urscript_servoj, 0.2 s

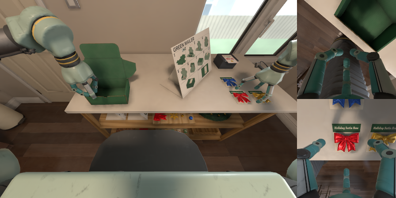R joints 112 66 -121 66 -109 101 -94, 482 -586 70, 0 0 -100, -50 -87 0, 116, tips 0 -66 147, 57 33 146, -57 33 146. L joints 110 55 -92 123 -112 118 10, 390 249 161, 0 0 -100, 94 -34 0, 21, tips 0 19 147, 16 -9 146, -16 -9 146. Torso joints 280. Base. Head 0 52. Camera 100 -1 489, 62 0 -79, 0 -100 0
servoj([1.9492, 1.1582, -2.1089, 1.1577, -1.9029, 1.7575, -1.6478]) # right
rq_move(47) # right
set_thumb([0.000, -0.066, 0.147]) # right
set_index([0.057, 0.033, 0.146]) # right
set_middle([-0.057, 0.033, 0.146]) # right
servoj([1.9122, 0.9552, -1.6019, 2.1542, -1.9613, 2.0533, 0.1749]) # left
rq_move(217) # left
set_thumb([0.000, 0.019, 0.147]) # left
set_index([0.016, -0.009, 0.146]) # left
set_middle([-0.016, -0.009, 0.146]) # left
set_torso([0.280])
set_base([0.000, 0.000, 0.0000])
set_head([-0.0011, 0.9005])

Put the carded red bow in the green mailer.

servoj([1.8331, 1.1708, -2.0770, 1.1684, -1.8633, 1.6354, -1.5901]) # right
set_thumb([0.000, -0.065, 0.146]) # right
set_index([0.056, 0.033, 0.146]) # right
set_index([0.017, -0.009, 0.146]) # left
set_middle([-0.017, -0.009, 0.146]) # left
set_base([0.000, 0.000, -0.0003])
set_head([-0.0001, 0.9002])
